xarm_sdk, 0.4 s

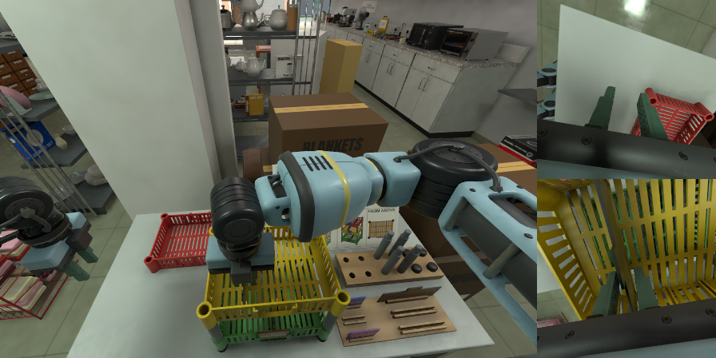R 365 11 224, 1 1 -100, -4 -100 -1, 22. L 451 365 195, -1 0 -100, 100 4 -1, 32. Base. Head -7 40. Camera 157 -11 657, 76 -10 -64, -13 -99 0
right.set_servo_cartesian([364.6, 10.8, 223.5, -179.3, -0.3, -2.5])
right.set_gripper_position(172)
left.set_servo_cartesian([450.7, 365.3, 194.6, -179.3, -0.1, 92.3])
left.set_gripper_position(245)
base.move(0.0, 0.0, 0.0)
head.move(-7.3, 39.9)

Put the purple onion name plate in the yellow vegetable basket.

right.set_servo_cartesian([364.5, 9.8, 254.9, -179.7, 0.7, -2.5])
left.set_servo_cartesian([450.6, 365.4, 194.5, -179.4, -0.1, 92.2])
